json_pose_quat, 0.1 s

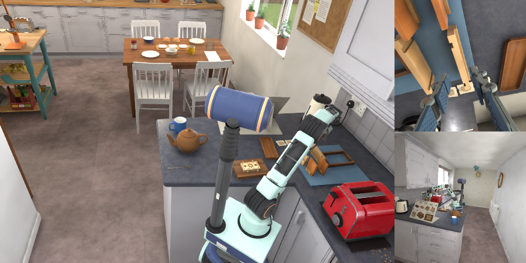R 642 -26 1049, 23 24 -94, -69 72 1, 38. Base. Camera -787 -167 2020, 69 42 -59, 56 -82 7
{"arm": {"position": [0.642, -0.026, 1.049], "rotation": [0.155, -0.368, 0.914, 0.067], "gripper": 0.038}, "base": [0.000, 0.000, 0.000]}

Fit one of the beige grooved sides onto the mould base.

{"arm": {"position": [0.645, -0.021, 1.028]}}
